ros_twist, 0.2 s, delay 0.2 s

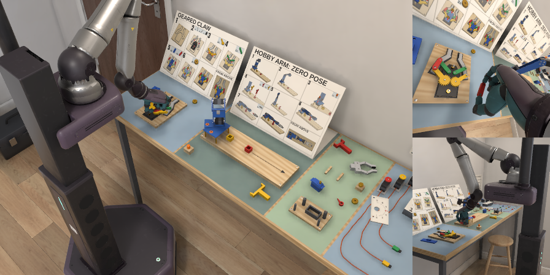R 353 9 82, 0 -1 -100, 92 -39 0, 22, tips 16 21 107, 17 72 108, 6 44 67, -10 41 59, -22 40 54. Base. Camera -442 -1038 1248, 50 49 -72, 68 -74 -3

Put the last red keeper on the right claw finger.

twist: {linear: {x: 0.132, y: 0.030, z: -0.058}, angular: {x: 0.01, y: 0.01, z: 0.73}}
gripper: {position: 0.007}
thumb: {thumb_x: 0.000, thumb_y: 0.000, thumb_z: 0.000}
index: {index_x: 0.000, index_y: 0.000, index_z: 0.000}
middle: {middle_x: 0.000, middle_y: 0.000, middle_z: 0.000}
ring: {ring_x: 0.000, ring_y: 0.000, ring_z: 0.000}
little: {little_x: 0.000, little_y: 0.000, little_z: 0.000}
cmd_vel: {linear: {x: 0.000, y: 0.000}, angular: {z: 0.00}}
